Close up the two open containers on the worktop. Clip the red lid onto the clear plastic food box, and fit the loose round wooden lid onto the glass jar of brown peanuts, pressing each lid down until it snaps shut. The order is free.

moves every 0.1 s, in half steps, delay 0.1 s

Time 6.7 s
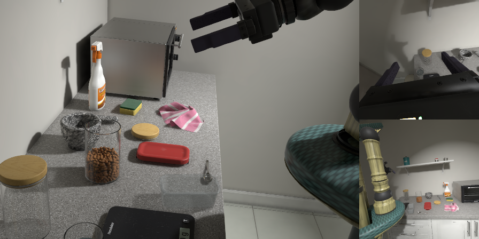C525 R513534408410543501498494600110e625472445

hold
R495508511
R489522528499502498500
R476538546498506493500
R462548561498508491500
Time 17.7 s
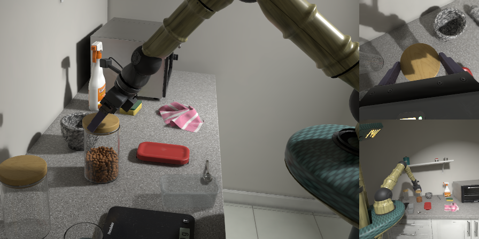C525 R457618486447584513524500597099e542513462

R500524500
R500530500
R500532500
R500534500
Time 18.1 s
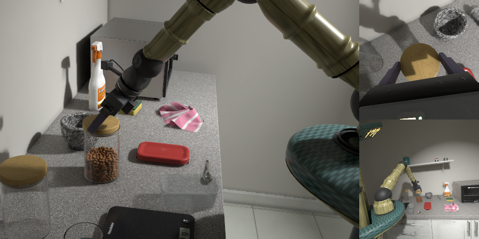C525 R458619486445583513524500597099e541514463

hold
hold
R500518500
R499504498500500494511
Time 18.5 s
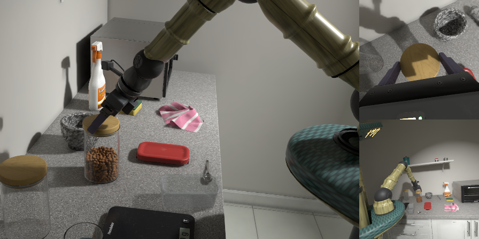C525 R458619486445582513524500597099e542514463

R499502498
R500500500
R503498503500500500500
R503494503
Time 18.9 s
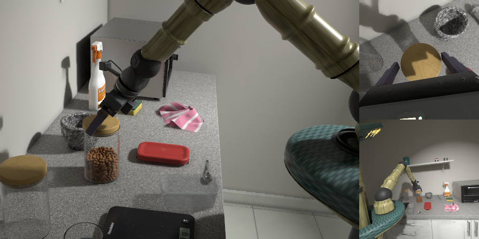C525 R457619485447584513524500597110e541514462

R502478500
R500462500
R498464500
R496480499
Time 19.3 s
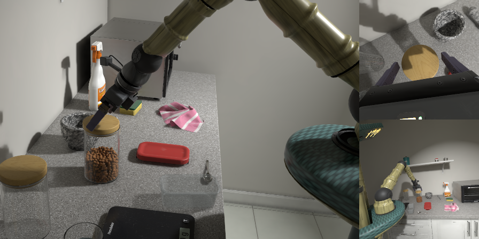C525 R457614486447584513523500597110e543510459

R494494499
hold
hold
R502498500500500500460
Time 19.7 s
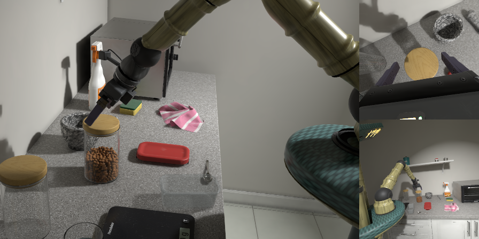C525 R457612486447584513523500597110e543510459

R502500500500500500460
R500500500500500500460
R504498499500500500460
R502498499500500500475
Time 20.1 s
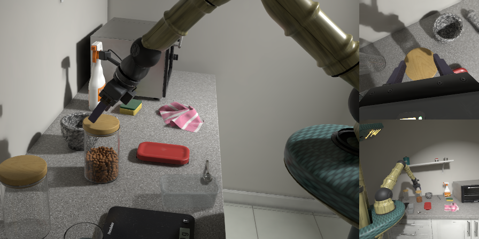C525 R457612486447584513524500597053e544510459

R498500500
R496502499
R499508498
R500518498
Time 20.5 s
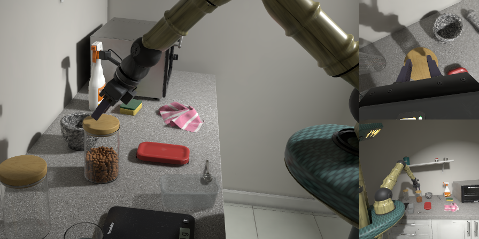C525 R457612486447584513524500597039e543511459

R502522500
R502520500
R502516500
R501522502
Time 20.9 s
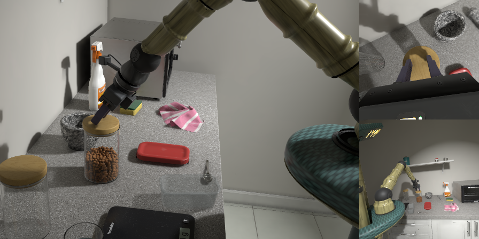C525 R457616486446583513524500597039e542512461

R501530502
R501536502
hold
hold
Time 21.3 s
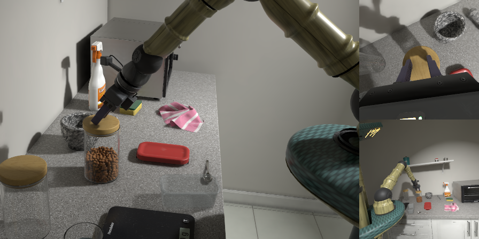C525 R457616486445582513524501597039e542513462

R500536498
R500536500
R500534500
R502516500
R501498502
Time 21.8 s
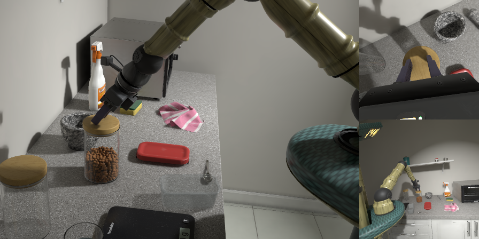C525 R457616486445582513524501597039e542512462

R501482502
R502466500
R500460498
R502464499500498500510
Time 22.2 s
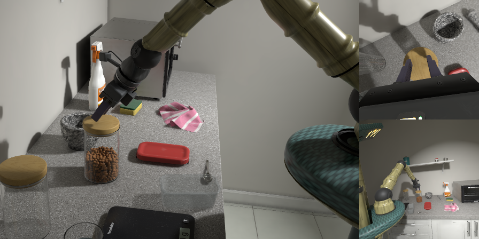C525 R457611486447584513524500597039e544509458

R514470510
R533478525500498498522
R556486541501496496500
R578496552499494496518
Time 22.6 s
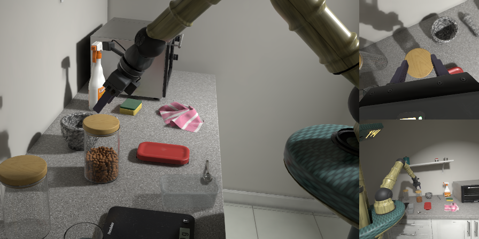C525 R461606490447584512522500598067e550504462

R582508561499492496500
R579520563499492496519
R577536556499492496500
R572548549499490496507
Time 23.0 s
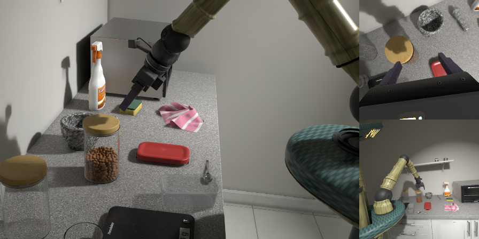C525 R479608503449586509517499599103e561500481

R567566545497490495500
R557578543498492493500
R551586537500494494500
R544586530499492496500
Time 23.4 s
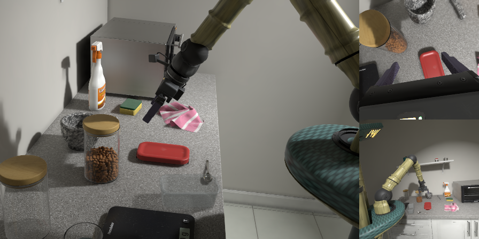C525 R492623513452588505510500599110e566509500

R538576522499492498500
R532562522500496498500
R522546520500498498500
R514532510500498498500
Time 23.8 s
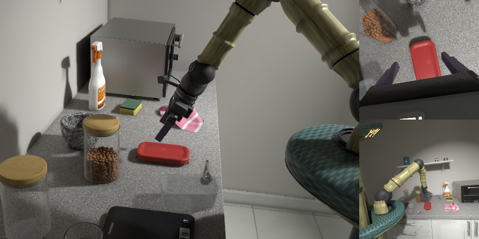C525 R500638518454589503506500600110e568520512

R509514506
hold
hold
hold
